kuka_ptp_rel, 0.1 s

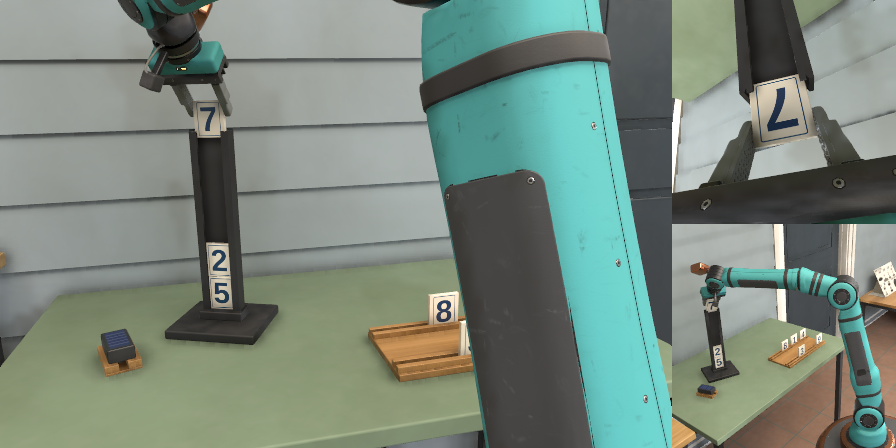R joints -28 9 81 -36 63 58, 817 265 406, 64 -25 -73, 36 93 0, 55. Camera -139 213 413, 96 -17 -23, -18 -98 -2

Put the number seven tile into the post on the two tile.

PTP_REL {A1 -0.01, A2 -0.06, A3 0.55, A4 -0.16, A5 -0.40, A6 0.34}
GRIP(45.1)
